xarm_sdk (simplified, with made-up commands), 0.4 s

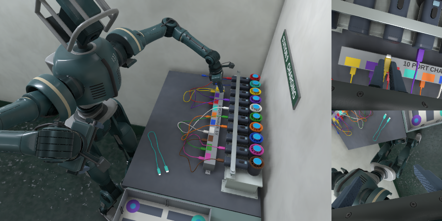R 356 -313 469, -28 52 -81, 14 -81 -57, 110. L 453 528 128, 34 10 -93, 30 -95 0, 12. Base. Camera 753 -563 1012, -38 61 -69, 85 52 -1
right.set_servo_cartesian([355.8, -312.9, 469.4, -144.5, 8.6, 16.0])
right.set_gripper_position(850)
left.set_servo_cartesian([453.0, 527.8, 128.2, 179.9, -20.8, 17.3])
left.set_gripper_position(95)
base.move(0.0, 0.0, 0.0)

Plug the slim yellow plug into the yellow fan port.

right.set_servo_cartesian([355.5, -313.1, 469.4, -144.5, 8.7, 16.0])
left.set_servo_cartesian([470.8, 533.2, 123.1, 179.8, -20.7, 17.4])
left.set_gripper_position(1)
base.move(0.2, 0.1, 0.0)
